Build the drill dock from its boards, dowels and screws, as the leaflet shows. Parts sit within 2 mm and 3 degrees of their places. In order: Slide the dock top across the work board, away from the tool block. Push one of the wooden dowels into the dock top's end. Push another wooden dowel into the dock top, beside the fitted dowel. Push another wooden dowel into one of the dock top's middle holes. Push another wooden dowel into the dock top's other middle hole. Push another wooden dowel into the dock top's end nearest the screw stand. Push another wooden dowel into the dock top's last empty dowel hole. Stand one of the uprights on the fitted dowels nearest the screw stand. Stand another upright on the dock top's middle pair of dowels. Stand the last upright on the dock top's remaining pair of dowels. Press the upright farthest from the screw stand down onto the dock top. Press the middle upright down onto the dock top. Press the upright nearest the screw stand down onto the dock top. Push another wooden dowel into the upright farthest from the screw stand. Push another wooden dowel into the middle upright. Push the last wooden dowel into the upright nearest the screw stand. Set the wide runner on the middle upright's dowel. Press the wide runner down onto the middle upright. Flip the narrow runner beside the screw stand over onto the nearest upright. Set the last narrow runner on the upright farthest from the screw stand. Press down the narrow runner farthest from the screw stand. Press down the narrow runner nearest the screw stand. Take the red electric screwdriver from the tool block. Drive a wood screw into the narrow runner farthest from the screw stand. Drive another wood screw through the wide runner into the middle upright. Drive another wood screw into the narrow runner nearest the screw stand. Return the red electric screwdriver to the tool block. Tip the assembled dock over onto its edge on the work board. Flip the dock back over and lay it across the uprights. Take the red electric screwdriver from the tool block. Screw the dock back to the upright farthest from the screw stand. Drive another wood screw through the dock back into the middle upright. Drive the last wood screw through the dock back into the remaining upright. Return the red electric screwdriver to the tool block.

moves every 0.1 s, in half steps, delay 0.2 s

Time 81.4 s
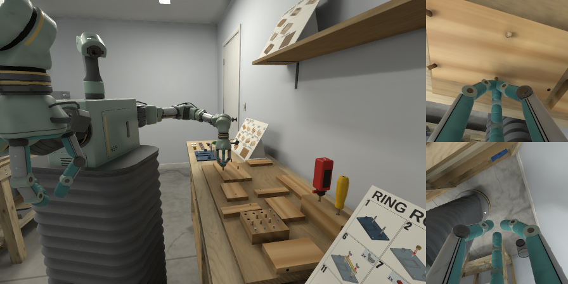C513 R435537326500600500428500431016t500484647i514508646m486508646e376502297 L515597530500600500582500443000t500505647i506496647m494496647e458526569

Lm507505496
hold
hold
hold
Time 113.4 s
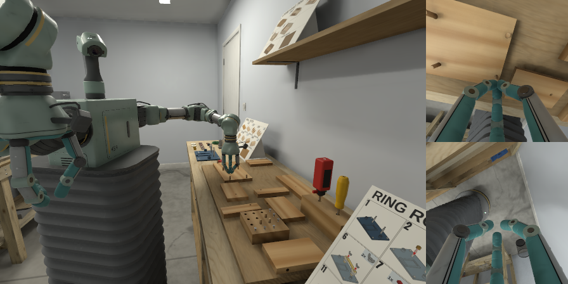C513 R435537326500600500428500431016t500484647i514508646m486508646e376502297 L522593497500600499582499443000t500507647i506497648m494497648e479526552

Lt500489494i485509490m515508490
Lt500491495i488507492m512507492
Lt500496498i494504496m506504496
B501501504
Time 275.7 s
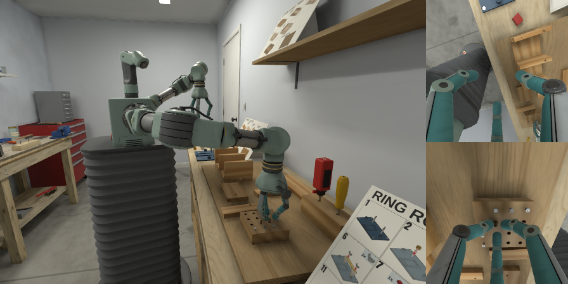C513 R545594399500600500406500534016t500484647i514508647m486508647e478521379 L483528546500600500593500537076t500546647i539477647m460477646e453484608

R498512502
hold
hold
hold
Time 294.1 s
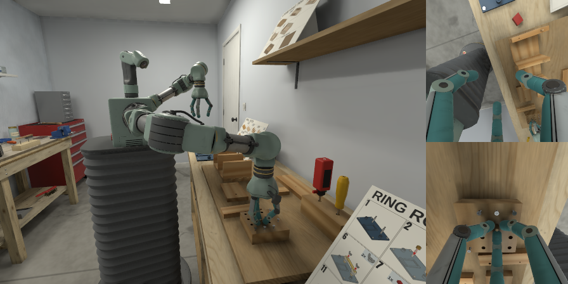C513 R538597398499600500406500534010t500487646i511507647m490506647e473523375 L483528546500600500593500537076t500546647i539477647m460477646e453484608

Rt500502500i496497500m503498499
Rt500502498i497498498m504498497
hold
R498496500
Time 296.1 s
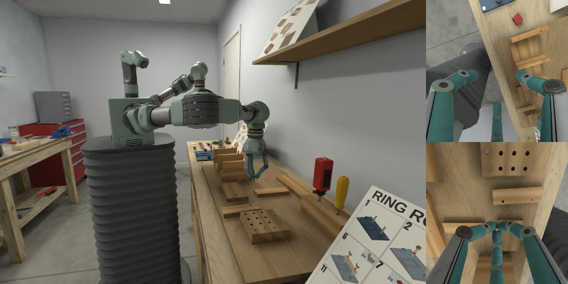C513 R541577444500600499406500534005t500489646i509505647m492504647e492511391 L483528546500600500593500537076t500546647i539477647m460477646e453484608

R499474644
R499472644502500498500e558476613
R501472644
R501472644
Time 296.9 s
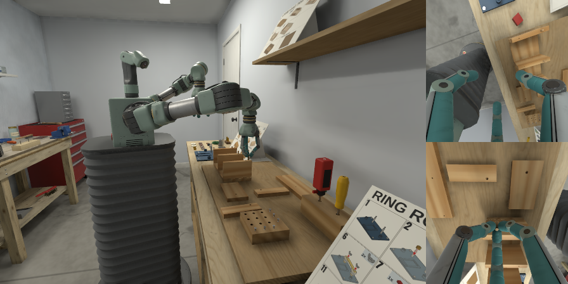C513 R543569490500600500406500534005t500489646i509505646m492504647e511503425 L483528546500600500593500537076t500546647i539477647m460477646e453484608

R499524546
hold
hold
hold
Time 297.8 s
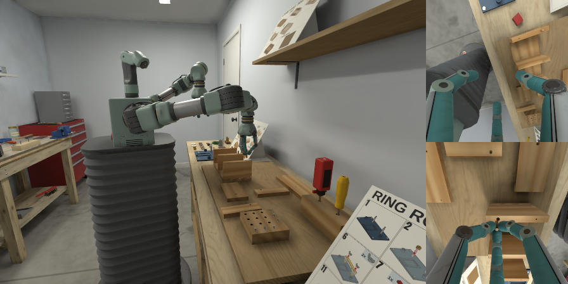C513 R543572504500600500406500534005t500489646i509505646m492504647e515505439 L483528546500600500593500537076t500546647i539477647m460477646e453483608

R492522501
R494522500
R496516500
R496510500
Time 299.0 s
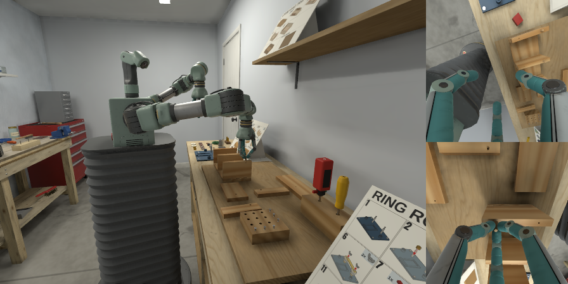C513 R542577504501600500406500534005t500488647i508505646m492504647e516507438 L483528546500600500593500537076t500546647i539477647m460477646e453484608

Rt500502499i500500499m501499499
Rt500501500i500501500m501500500
Rt500498500i501501500m499501500
Rt500497500i503501500m497502500
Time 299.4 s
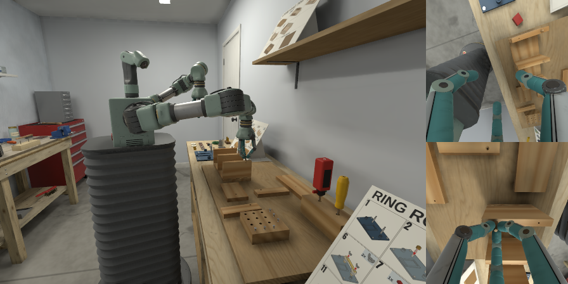C513 R542577504500600500406500534005t500487647i509505646m491504647e515507438 L483528546500600500593500537076t500546647i539477647m460477646e453484608

Rt500496499i504502500m496502499
Rm497501500
Rt500501500i503502500m497502500
Rt500501500
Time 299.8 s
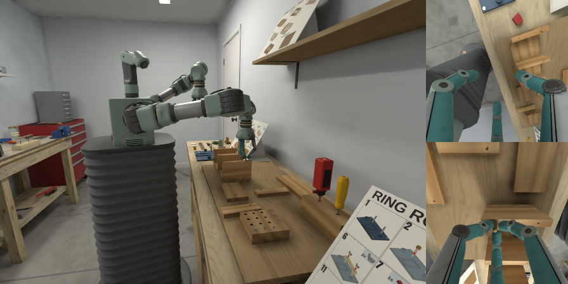C513 R541577503500600500406500534012t500484646i511506646m489506646e515507438 L483528546500600500593500537076t500546647i539477647m460477646e453484608

R500488500
R504474500
R504466500
hold
R500484502
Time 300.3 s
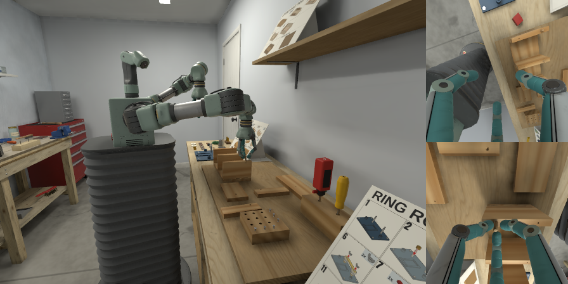C513 R542576503500600500406500534015t500484646i514508646m486507647e515507438 L483528546500600500593500537076t500546647i539477647m460477646e453484608

hold
hold
hold
Rt500504500i497499500m504498500
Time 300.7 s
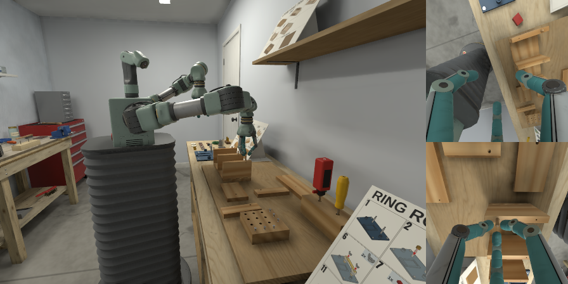C513 R543573504500600500406500534016t500484646i514508646m486507647e515505439 L483528546500600500593500537076t500546647i539477647m460477646e453484608

Ri496498500m505498500
Rt500504500m505498500
Rt500504500i496498500m505497499
Rt500504500i496498500m505497499
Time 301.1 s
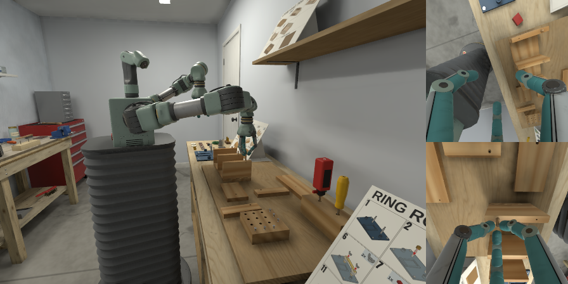C513 R543573504500600500406500534009t500488646i511506646m490506647e515505439 L483528546500600500593500537076t500546647i539477647m460477646e453484608

Rt500504500i496498500m504497500
Rt500505500i496498500m503498500
Rt500505500i496497500m503498500
R498500500t500504498i495497497m506497497
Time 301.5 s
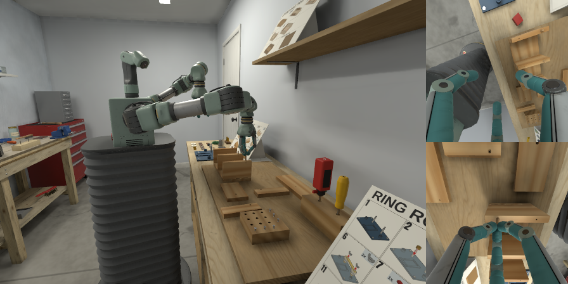C513 R543573504500600500406500534001t500491647i508505647m493504647e515505439 L483528546500600500593500537076t500546647i539477647m460477646e453484608

R498508500t500505497i493496496m507496496
R498518500t500506497m507495496
R498528500
R498536500
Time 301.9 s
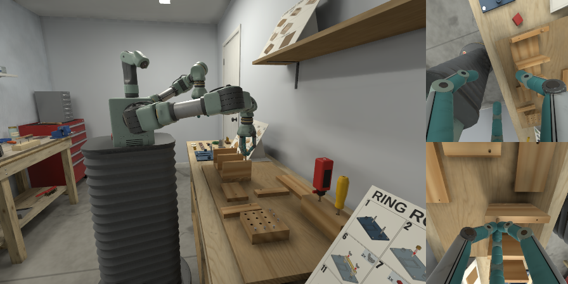C513 R543573504500600500406500534000t500493647i506504647m494504647e515505439 L483528546500600500593500537076t500546647i539477647m460477646e453484608

R500544500t500508496i492495496m509494495
R500550498
R500556498
R500562498
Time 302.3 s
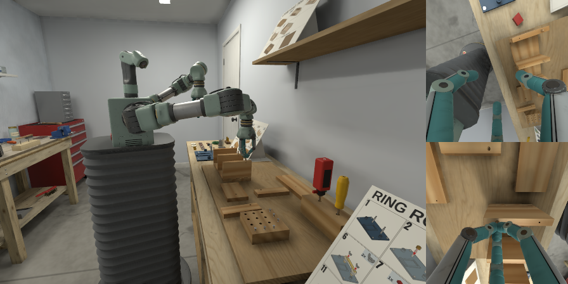C513 R542576504501600501406501534000t500494647i506503646m495503647e516507439 L483528546500600500593500537076t500546647i539477647m460477646e453484608

R500558498
R500552498
hold
hold
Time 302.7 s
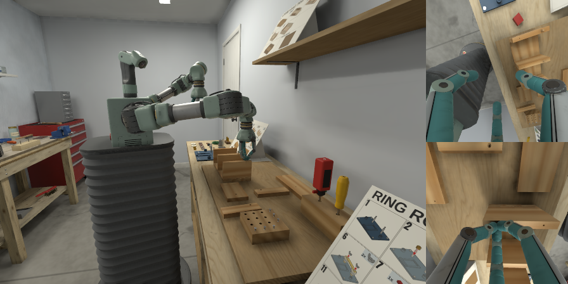C513 R543580504502600501406501534000t500493647i510503647m494502647e516510439 L483528546500600500593500537076t500546647i539477647m460477646e453484608

hold
R496530498
R496520498
R496510500500500500500
R496498500
R496490502
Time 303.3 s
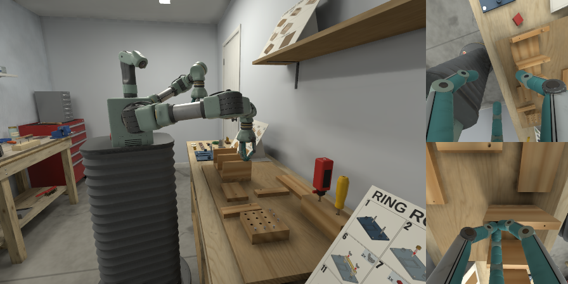C513 R543580504501600501406501534000t500493647i510503647m494502647e516510440 L483528546500600500593500537076t500546647i539477647m460477646e453484608

R494480504
R493466508i485494493m511496495
R491456513m511495494
R493464512i491496495m509494494
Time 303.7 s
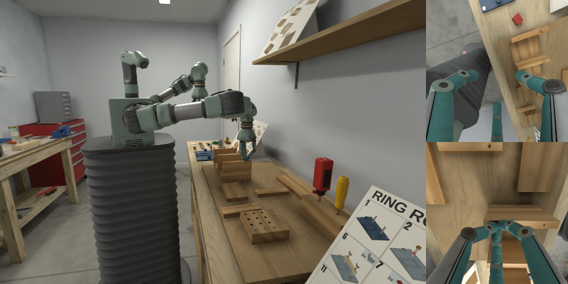C513 R543579504501600501406501534000t500494647i510504648m494502647e516509439 L484528546500600500593500537076t500546647i539477647m460477646e453484608

R493478508i490495495m510494494
Rt500508496i489495494m511493493
Ri487494493m513492492
Rt500510495i486493491m514491491
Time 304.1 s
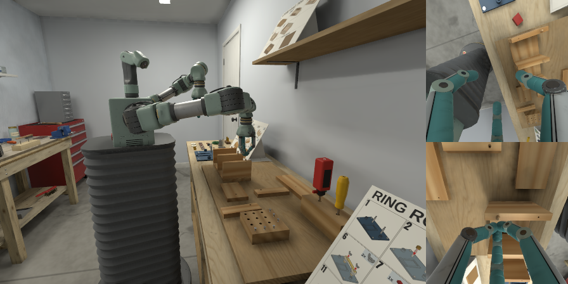C513 R542573506501600501406501534000t500494647i507503647m494504648e515506440 L483528546500600500593500537076t500546647i539477647m460477646e453483608

Rt500511494i485492490m515491490
Rt500508495i488494492m512492492
R496494498t500504498i494497496m507496496
R489488487500496500500t500486504i509506503m491505503
R478478468500490500500t500453506i538523505m461522505
R462470441500480500500t500435500i556534500m442533499
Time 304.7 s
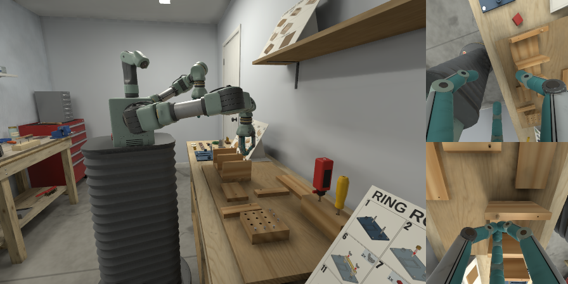C513 R542573506501600501406501534000t500494647i507503647m494504648e515506440 L483528546500600500593500537076t500546647i539477647m460477646e453483608

R448464416498470500500t500446495i549529496m450529495
R437468399498462500500
R434480393498456500500t500491497i511506496m488506496
R437502399498456502500
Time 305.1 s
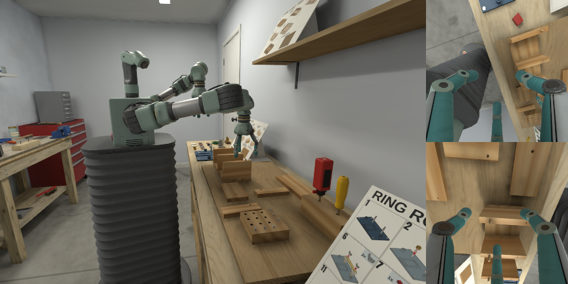C513 R538569498501600501403501525114t500432650i555532651m445532651e513503431 L483528546500600500593500537076t500546647i539477647m460477646e453484608

R442524410498460502500
R450554422498466502500
R453578430498470502500e475538434
R458602437498476502500
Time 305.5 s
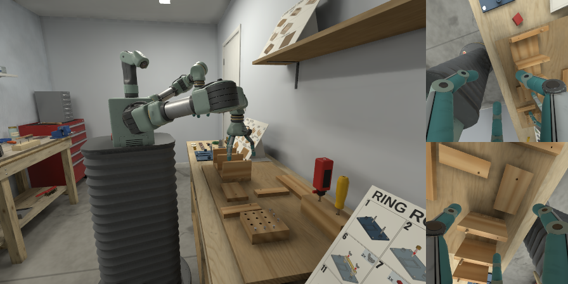C513 R528569482501600501400501502137t500423647i566538647m434538647e507502415 L483528546500600500593500537076t500546647i539477647m460477646e453484608

R464612445500480502500
R471600458500486500500
R478578470500490500500
R485546483
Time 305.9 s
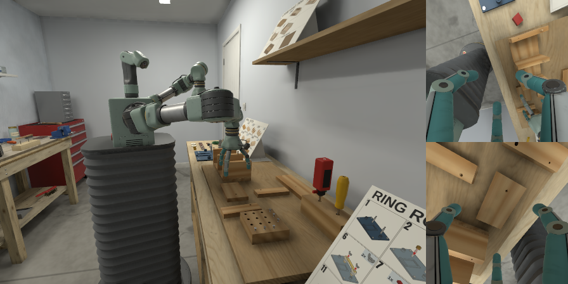C513 R521583471500600500401500487137t500423647i566538647m434538647e503510405 L483528546500600500593500537076t500546647i539477647m460477646e453484608

hold
hold
hold
hold
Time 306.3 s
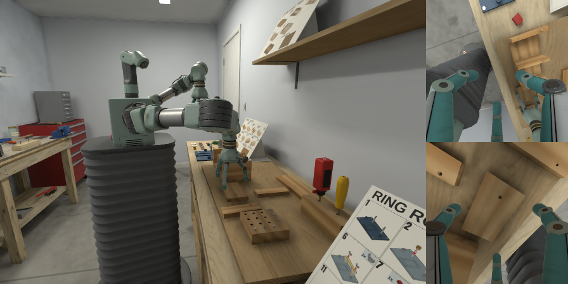C513 R519594467500600500401500483137t500423647i566538647m434538647e501515402 L483528546500600500593500537076t500546647i539477647m460477646e453484608

hold
R498520500
R500540498
R500554498
R500552500
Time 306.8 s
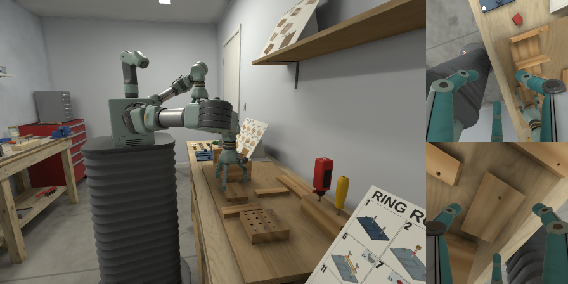C513 R518595467500600500401500483137t500423647i566538647m434538647e501516402 L483528546500600500593500537076t500546647i539477647m460477646e453484608

R498546502
R498538502
R496526500
hold
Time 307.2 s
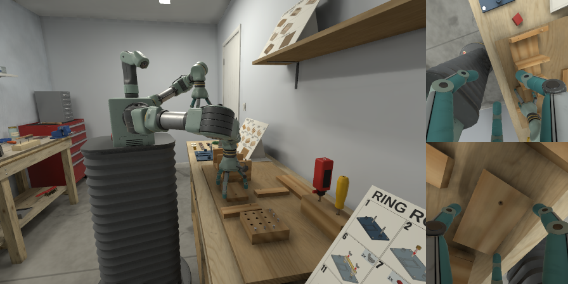C513 R519604467500600500401500483137t500423647i566538647m434538647e502520403 L483528546500600500593500537076t500546647i539477647m460477646e453484608

hold
hold
R498496502
hold
Rt500506500i496498500m504498500
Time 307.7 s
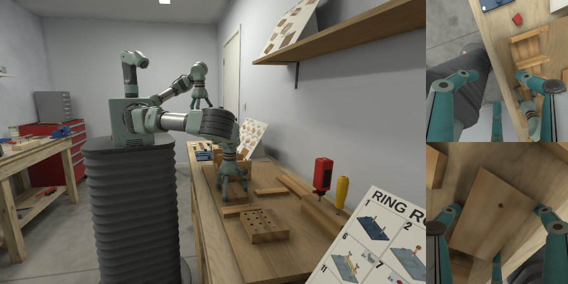C513 R519607467500600500401500483137t500423647i566538647m434538647e503522403 L483528546500600500593500537076t500546647i539477647m460477646e453484608

hold
Ri497498500m504498500
Rt500502500i497498500m503498500
Rt500497500i497498500m503498500
Ri497498500m503498500
Ri497498500m499501500
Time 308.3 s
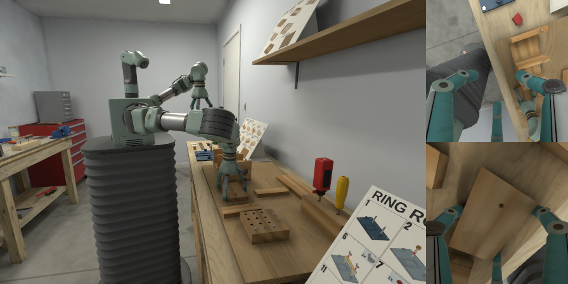C513 R519607467500600500401500483127t500429647i562536647m438535647e503522403 L483528546500600500593500537076t500546647i539477647m460477646e453484608

Ri497498500
Ri497498500
Ri497498500
Ri497498500
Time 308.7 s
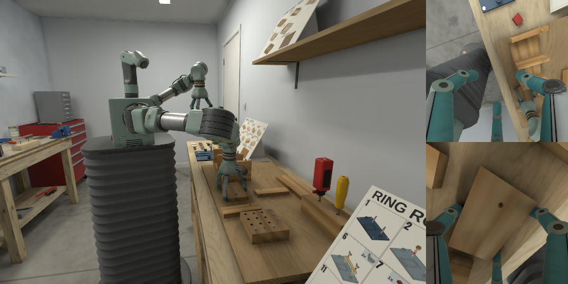C513 R519607467500600500401500483126t500426647i558534647m439535647e503522403 L483528546500600500593500537076t500546647i539477647m460477646e453484608

Ri496498500m499500500
Ri496498500
Rt500506501m504498501
Rt500511502i492495501m510494502
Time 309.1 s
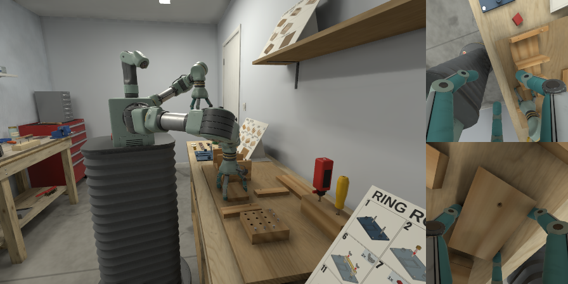C513 R519607467500600500401500483124t500426647i555532647m438536647e503522403 L483528546500600500593500537076t500546647i539477647m460477646e453484608

Rt500515502i486491501m516491502
R498486500i486490500
R496464500t500516501i489489500m511491501
R498440500i493488499m506491500e496468498
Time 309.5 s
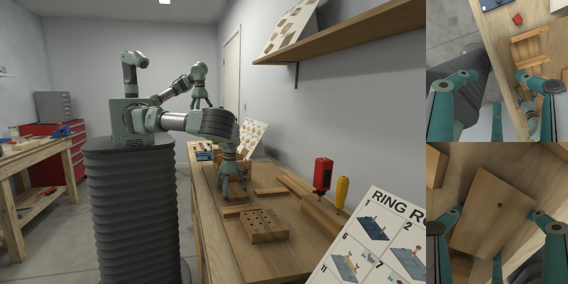C513 R519607467500600500401500483114t500429647i549531647m444534648e503522403 L483528546500600500593500537076t500546647i539477647m460477646e453484608

R496422502t500515501m503491500e494456496
R498404502i496487499m502490500
R498384502
R497374508500504500500i498487500m501490500
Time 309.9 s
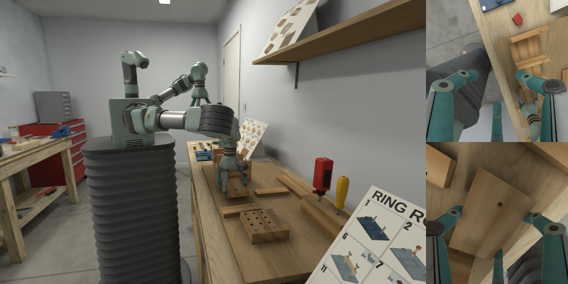C513 R519600467500600500401500483107t500429646i544531647m450533648e502518402 L483528546500600500593500537076t500546647i539477647m460477646e453484608

R497376518500510500500
R499392538500522500500
R501412562500538502500i499487500m499491500
R504436588500554502500
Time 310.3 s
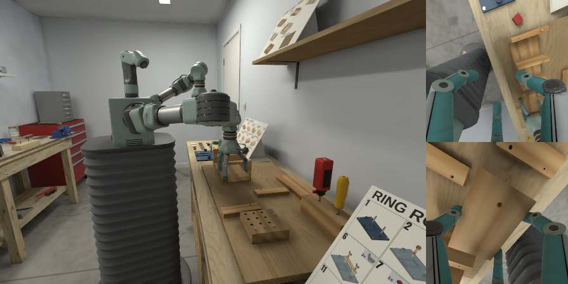C513 R519581468500600500401500485108t500428646i545530647m450532648e500509401 L483528546500600500593500537076t500546647i539477647m460477646e453484608

R504458613500568500500e550474606
R504478631498580500500i499487499m498490500e555484624
R506488641498586500500
R505494645500590500500
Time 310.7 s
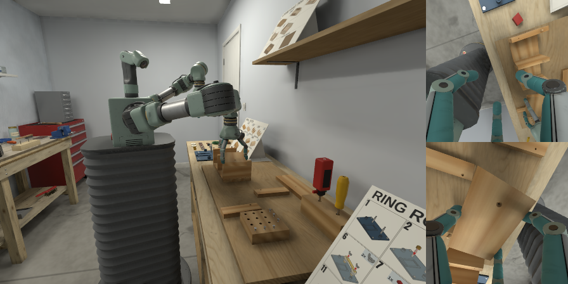C513 R520570479500600500401500510108t500428646i545529647m450532648e505503411 L483528546500600500593500537076t500546647i539477647m460477646e453484608

R505496645500592498500
R505498649500594498500
R507496657500598498500
R506498663502600498500
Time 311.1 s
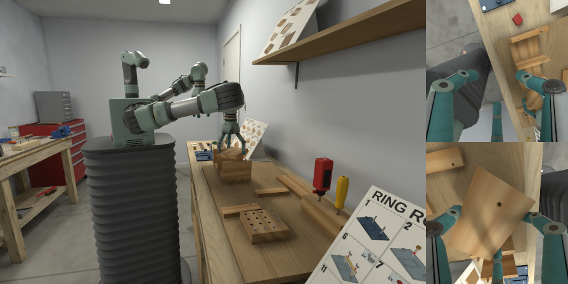C513 R522569502499600499417500556108t500427646i545529647m449531648e513503433 L483528546500600500593500537076t500546647i539477647m460477646e453484608

R506496663502602498500
R504508635502586498500
R500526588502558500500
R499534542
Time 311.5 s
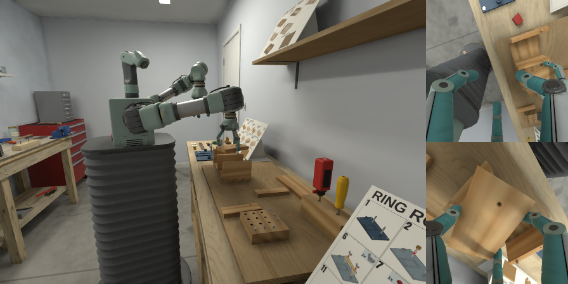C513 R524569527500600499458501591108t500427646i545529647m449531648e516505458 L483528546500600500593500537076t500546647i539477647m460477646e453484608

R499526512
R498510500500502498500
Rt501518502m497491499
hold
